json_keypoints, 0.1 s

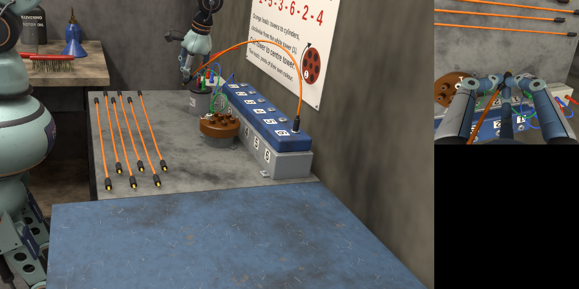R 516 53 173, -14 21 -97, 50 86 11, 8, tips 0 -15 146, 5 3 142, -14 7 146. Base. Camera 192 -1217 552, 30 86 -42, 95 -29 8
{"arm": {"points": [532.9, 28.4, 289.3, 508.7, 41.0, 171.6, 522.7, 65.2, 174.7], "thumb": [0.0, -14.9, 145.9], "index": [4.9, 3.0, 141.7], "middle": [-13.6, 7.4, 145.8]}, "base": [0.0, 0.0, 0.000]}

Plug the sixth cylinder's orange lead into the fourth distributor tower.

{"arm": {"points": [541.9, 20.9, 296.3, 529.5, 20.9, 176.5, 539.7, 38.1, 177.1], "thumb": [-1.0, -1.9, 138.9], "index": [1.2, 0.2, 139.0], "middle": [-1.6, -6.6, 136.8]}, "base": [-0.1, 0.0, 0.000]}
